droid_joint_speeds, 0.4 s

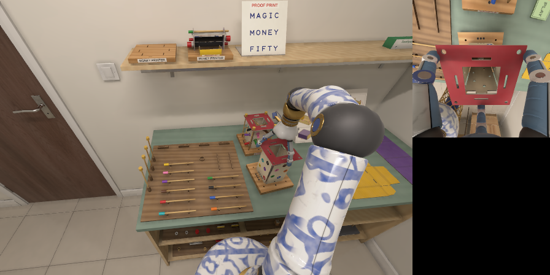R joints 29 30 12 87 -7 62 92, 541 -178 1003, 2 -1 -100, -30 -95 0, 142, tips 0 -85 145, 75 43 144, -72 41 146. Torso joints 533. Base. Head -2 43. Camera 24 148 1563, 73 -2 -68, -3 -100 0

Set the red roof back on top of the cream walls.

[-0.01, 0.05, -0.01, -0.02, -0.01, -0.02, -0.01, 0.03, 0.000, 0.000, 0.000, 0.000, 0.000, 0.000, 0.000, 0.000, 0.000, 0.000, 0.000, 0.000, 0.000, 0.00, 0.00]
